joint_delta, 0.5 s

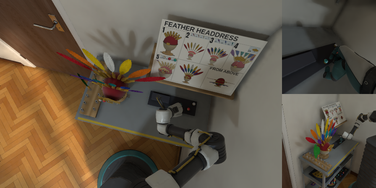R joints -53 58 97 15 -69 155, 81 -616 44, 9 -9 -99, -53 -85 3, 17, tips 17 25 107, 17 69 108, 7 43 74, -10 40 66, -22 39 60. Torso joints 449. Base. Camera 115 -297 1171, 16 -23 -96, -80 -60 1

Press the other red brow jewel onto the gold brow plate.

R455607415783547534499t500500500i500499500m500501499r500500499l500500499 B500500500
